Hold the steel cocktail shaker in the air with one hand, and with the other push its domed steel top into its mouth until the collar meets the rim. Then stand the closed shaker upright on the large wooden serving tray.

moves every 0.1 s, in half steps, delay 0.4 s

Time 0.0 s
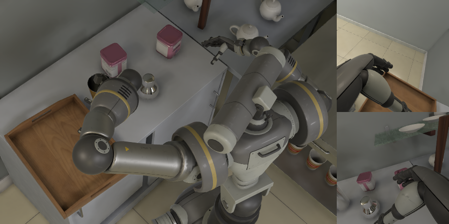C559 R576861533425561474472506596081t513490603i518589604m503590605r489590602l476588586e677867485 L470823436434567534510463592081t513510603i518411604m503411605r489410602l476412586e484763373

hold
Lt500501500i500498500
Lt500507497i500492496m500495498r500498499
Lt500514493i500488493m500490494r500492496l499496497
Lt499517489i500483489m500483488r500488493l499491493
Lt500514489i500485489m500487491r500483488l498485486
Li500489491m500491493l499487488
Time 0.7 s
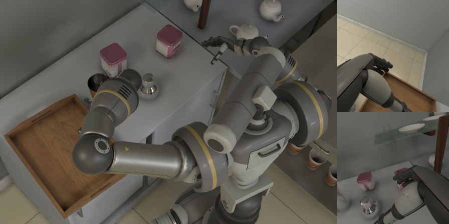C559 R576861533425561474472506596081t513490603i518589604m503590605r489590602l476588586e677867485 L470823436434567534510463592081t513512603i518410604m503409605r489409602l476412586e484763373

Li500494494m500494495r500492493
Lt500501498i500497496m500496497
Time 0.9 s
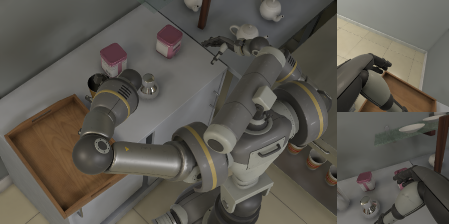C559 R576861533425561474472506596081t513490603i518589604m503590605r489590602l476588586e677867485 L470823436434567534510463592081t512523597i518401600m503400599r489402598l476410584e484763373

Li500501500m500500501r500501500
R498502501t500503501i500497501m500496500r500496500l500497501 L493504500500502500500t500497503i500507505m500505504r500505504l501503504e503496498
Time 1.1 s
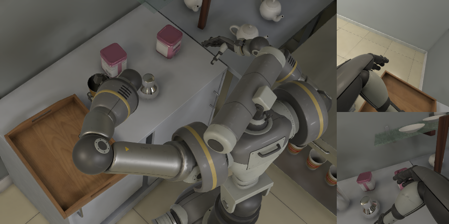C559 R576861533425561474472506596081t513490603i518589604m503590605r489590602l476588586e677867485 L470823436434567534510463592081t513530591i518393593m503393594r489392591l475400576e484763373

R493504504t500505501i500495501m500495500r500495500l500497502 L481508500501506502500t500495504i500505504m500506504e510490494
R485506507501498497500m500495500r500495500 L462516500503512505500t500496504i500505504m500506504r500504504e506502482
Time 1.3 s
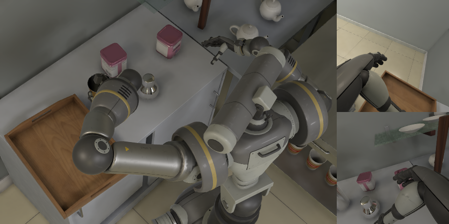C559 R576861533425561474472506596081t513490603i518589604m503590605r489590602l476588586e677867485 L470823436434567534510463592081t513531590i518390591m503390591r489390588l475398573e484763373

R479510511502498496500t500505500i500495500m500495500r500495500 L445526499502520508500t500497502i500503502m500504503r500504503
R471514513504498495500t500507501i500497500m500498500l500497501 L429538492504526510500t500498502
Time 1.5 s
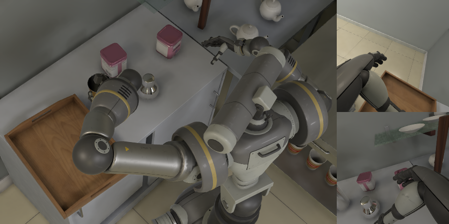C559 R575861533425561474472506596081t513490603i518588604m503589605r489589602l476587586e677867485 L469824436434567534510463592081t513530590i518393592m503391593r489392590l475398574e484763373

R464518515505498492500t500520501i500490501m500495500r500498500l500497502 L423548486505530511500t500498502
R463520516505496492500t500503500i500498500m500499500l500499501 L429556480505534511500t500497502
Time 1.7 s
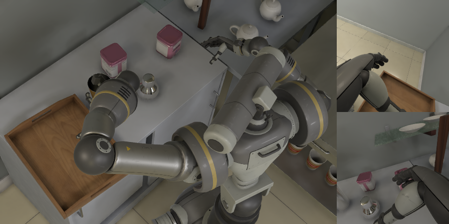C559 R574862534426562473471506596078t513494604i518584605m503585605r490585602l476585587e675868486 L465825436435566537515462592081t513527593i518396595m503395596r489394592l476401576e485763371

R464520515503496493500t500495499i500502500l501499501 L439562477506536513500t500496502i500504502m500502501
R466518514503498493500 L452564476504534514500t500499500i500500501m500500501
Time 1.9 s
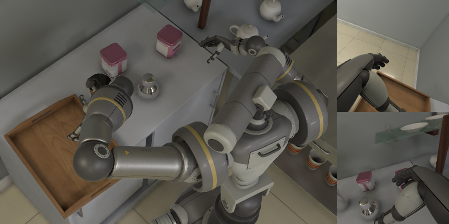C559 R571863536427563474470506595072t513497605i518581605m503583605r490582602l476584588e672868488 L458829435436563544525462589081t513526594i518398596m503398597r489397594l476401577e484768366

R465518512505498492500l500499500 L465564474504534514500t500496502i500501501m500501501
R465520512505496492500 L480562475505534511500t500501499i500499499m500499499
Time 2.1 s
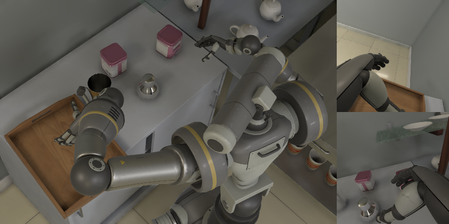C559 R567866537429566474469505595059t513507606i518576606m503580605r490582602l476583589e668869490 L450835434440560553537462585081t513524596i518398596m503398597r489397594l476401577e484773360

R467520511503496493500 L493558481505536511500
R466520509504496495500l500501500 L504550488506536513500t500502499
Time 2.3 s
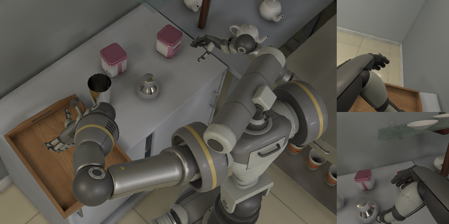C559 R564868539431568474468505595069t513500605i518581606m503581605r490582602l477582589e664869491 L445842432444556562550463578081t513522596i517400597m503399598r489397594l476401577e486773356

R468520508506498494500 L511546495506534513500i500499500
R468518506505498492500 L513544506503534512500
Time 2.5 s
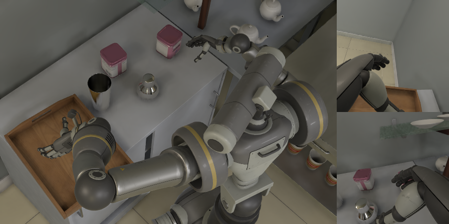C559 R560870540434570474467504594071t512498604i518581606m503581605r490582602l477581589e660870493 L442849429451552570561464570081t513521597i517400597m503399598r489397594l476401577e487773354

R468518506503498493500 L511542514503534512500
R468520506503496493500 L506540522506534513500
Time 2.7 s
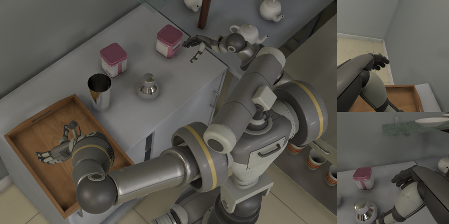C559 R556872541436572474466503594071t512498604i518581606m503581605r490582602l476582589e657870494 L443854428458548577572466560081t512522596i518399596m503398597r489397594l476401577e487775352

R470520504505496492500 L503542528506536513500
R472518503505496492500 L501542537505536511500
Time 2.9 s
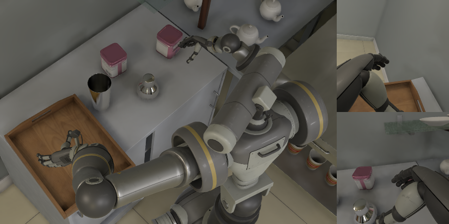C559 R553874542438574475465503594071t512498604i518581606m503581605r490582602l477582589e653870495 L445859429466545582580468550081t513523596i518398596m503398597r489397594l476401577e486778351

R472520501503498493500 L500542542505536511500
R474518500504498495500 L500542549504534514500
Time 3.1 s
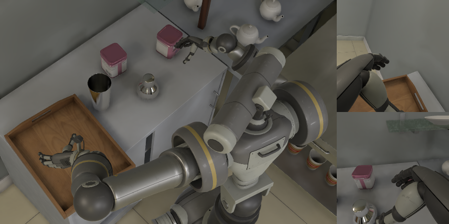C559 R549877543440576475464503593071t513498604i518581606m503581605r490582602l477582589e650871496 L446863431475542587587471539081t513523596i518398597m503398597r489397594l476401577e485783350

R472518496506496494500 L503542555504534514500
R472520496505496492500 L506540560505534511500
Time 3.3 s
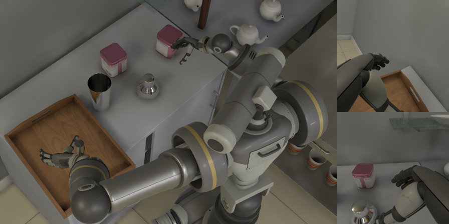C559 R546879543443578475462502593071t513498604i518581606m503581605r490582602l477582589e647870496 L446868435485540590593475526081t513523596i518398597m503398597r489397594l476401577e482788351

R475518497505496492500 L508538563505536511500
R476518496503498493500 L512538570506536513500
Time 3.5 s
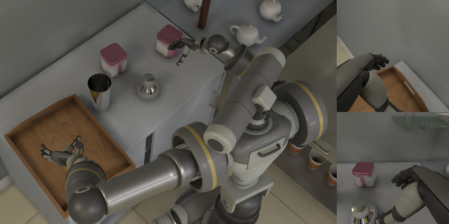C559 R543881543444579476462501592071t513498604i518581606m503581605r490582602l477582589e644871497 L447872441495538592597479513081t513523596i518398597m503398597r489397594l476401577e480795352

R477518493503498493500 L517536577506534513500
R476520491503496493500 L520536582505532511500
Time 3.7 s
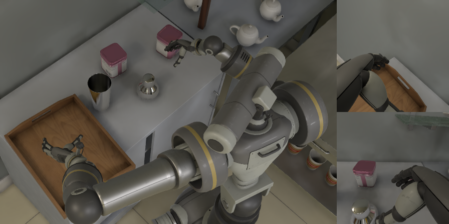C559 R540883542447581476460501592071t513498604i518581606m503581605r490582602l477582589e641871497 L448877447506536593599484501081t513523596i518398597m503398597r489397594l476401577e477802354

R478518490504496495500 L523534587505530511500
R479518489504498495500 L526534592504526510500
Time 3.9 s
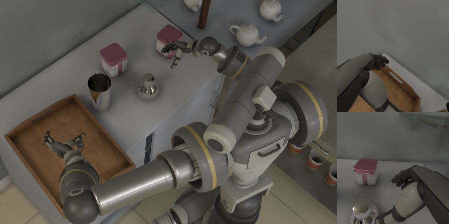C559 R538885542449583477459501591071t513498604i518581606m503581605r490582602l477582589e638871497 L449881454517535592598488487081t513523596i518398597m503398597r489397594l476401577e475809357

R479518489502498496500 L530532594502520508500
R482516490 L530528587500512504500
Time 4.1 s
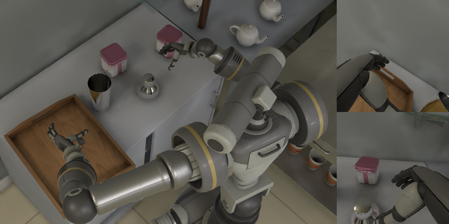C559 R535887541452585477458501591071t513498604i518581606m503581605r490582602l477582589e636871497 L452885463526534590596493474081t513523596i518398597m503398597r489397594l476401577e474817361

R484514489502500499500 L527522578501506502500e500548557
R489512493 L521518560501504502500
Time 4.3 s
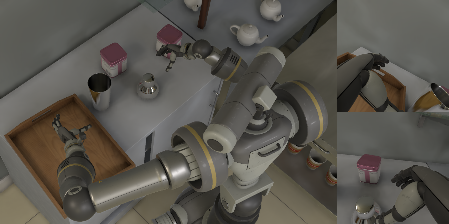C559 R533889540453586478457500590071t513498604i518581606m503581605r490582602l477582589e634871496 L455888473534534588594497465081t513523596i518398597m503398597r489397594l476401577e473826367

R492508495 L514512541
L508508521
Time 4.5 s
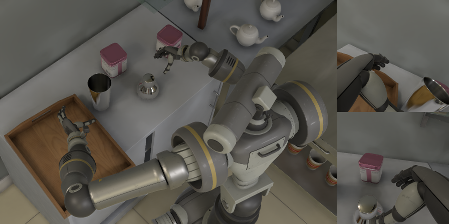C559 R531891539454586478457500590071t513498604i518581606m503581605r490582602l477582589e632872496 L458891483538534586592499460081t513523596i518398597m503398597r489397594l476401577e473833373

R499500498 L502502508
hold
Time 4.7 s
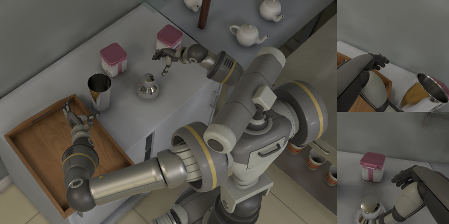C559 R530892538455587479457499590071t513498604i518581606m503581605r490582602l477582589e631872495 L461893490539534585591500458081t513523596i518398597m503398597r489397594l476401577e473837378

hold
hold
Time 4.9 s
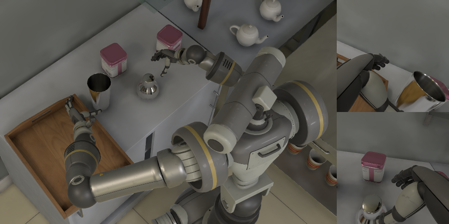C559 R529893538455587479457500590071t513498604i518581606m503581605r490582602l477582589e631872495 L462894493539534585591500458081t513523596i518398597m503398597r489397594l476401577e473839380

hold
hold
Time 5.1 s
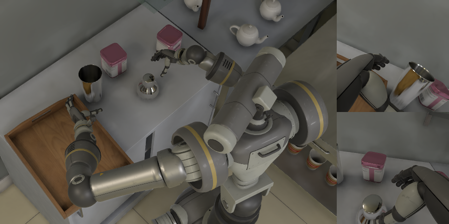C559 R529893538455587479457499590071t513498604i518581606m503581605r490582602l477582589e631872495 L462894493539534585591500458081t513523596i518398597m503398597r489397594l476401577e473839380

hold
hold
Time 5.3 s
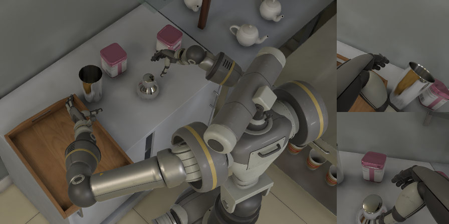C559 R529893538455587479457499590071t513498604i518581606m503581605r490582602l477582589e631872495 L462894493539534585591500458081t513523596i518398597m503398597r489397594l476401577e473839380

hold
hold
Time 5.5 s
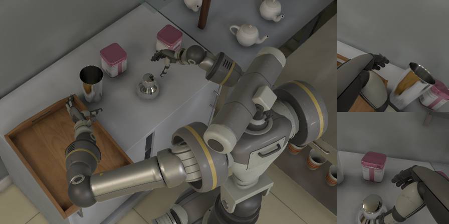C559 R529893538455587479457499590071t513498604i518581606m503581605r490582602l477582589e631872495 L462894493539534585591500458081t513523596i518398597m503398597r489397594l476401577e473839380

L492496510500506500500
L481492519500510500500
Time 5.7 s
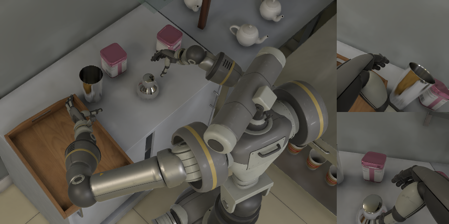C559 R529893538455587479457499590071t513498604i518581606m503581605r490582602l477582589e631872495 L462894493539534585591500458081t513523596i518398597m503398597r489397594l476401577e473839380

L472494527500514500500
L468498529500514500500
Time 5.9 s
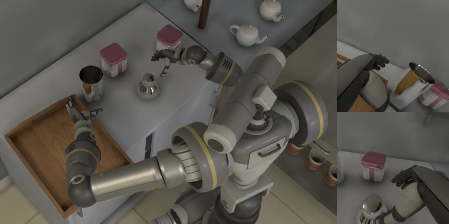C559 R529893538455587479457499590071t513498604i518581606m503581605r490582602l477582589e631872495 L462894493539534585591500458081t513523596i518398597m503398597r489397594l476401577e473839380

R500502500 L467500530500516500500
R497506499 L467506534500516500500
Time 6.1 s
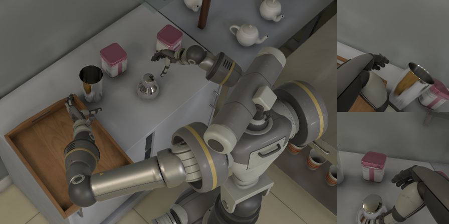C559 R529893538455587479457499590071t513498604i518581606m503581605r490582602l477582589e631872495 L460893495543534584589500455081t513523596i518398597m503398597r489397594l476401577e473840382

R492516495 L470526542499516498500
R486530492 L483542548499514498500
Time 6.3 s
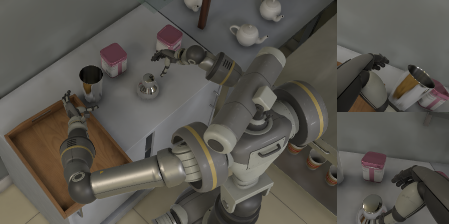C559 R529893538455587479457499590071t513498604i518581606m503581605r490582602l477582589e631872495 L457893498547534581587500450081t513523596i518398597m503398597r489397594l476401577e473840386

R478542490 L504550549500508500500
R477544489 L523550545
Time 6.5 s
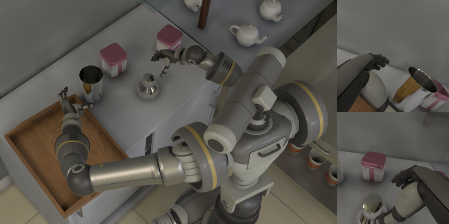C559 R529893538455587479457499590071t513498604i518581606m503581605r490582602l477582589e631872495 L453894501552534578583500445081t513523596i518398597m503398597r489397594l476401577e472837393

R478540488 L530540540
R483534492 L531528539
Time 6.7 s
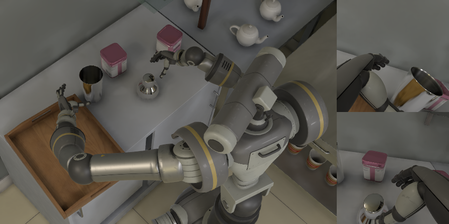C559 R528896537455587479457499590071t513498604i518581606m503581605r490582602l477582589e629873493 L451898506557534575580500440081t513523596i518398597m503398597r489397594l476401577e473839403

R486528492 L529520536
R487522494 L525514534
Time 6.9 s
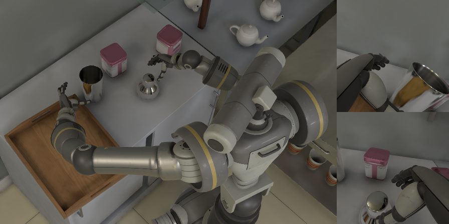C559 R525901536455587479457500590071t513498604i518581606m503581605r490582602l477582589e627874492 L454904511558534574579500439081t513523596i518398597m503398597r489397594l476401577e475843409

R490520495 L523510530
R492516495 L521508527
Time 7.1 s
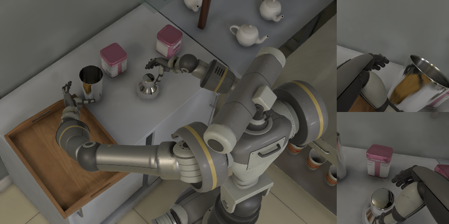C559 R523905535455587479457500590071t513498604i518581606m503581605r490582602l477582589e625875490 L457907516557534575579500439081t513523596i518398597m503398597r489397594l476401577e478846413

R495514496 L514506519
R496508498 L507502512
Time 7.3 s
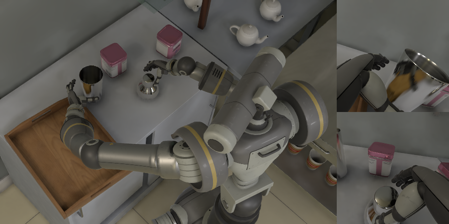C559 R522907534455587479457500590071t513498604i518581606m503581605r490582602l477582589e624876489 L460908519557534575579500439081t513523596i518398597m503398597r489397594l476401577e479848416

hold
hold
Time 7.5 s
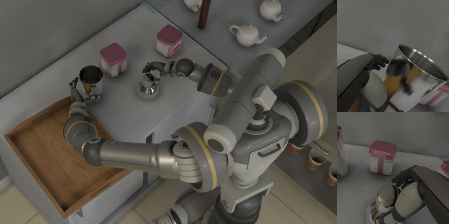C559 R521909533455587479457499590071t513498604i518581606m503581605r490582602l477582589e623876489 L462909522557534575579500439081t513523596i518398597m503398597r489397594l476401577e481849418

hold
Rt500503500i500498500m500497500r500497500l500498501 L503500501t500497502i500504503m500503502r500502502l500502502
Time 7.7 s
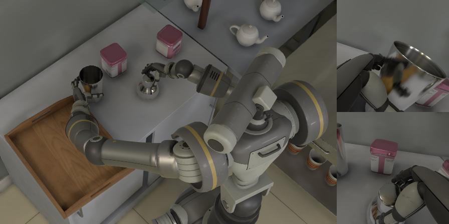C559 R520910533455587479457499590071t513498604i518581606m503581605r490582602l477582589e623876488 L463910524557534575579500439081t513523596i518398597m503398597r489397594l476401577e482850420

Rt500505500i500496500m500495500r500495500l500496502 L505500504t500495503i500506504m500504503r500504503l500504504
Rt500505500m500495500r500495500l500496502 Lt500496503i500507504m500504503r500505503l500504504
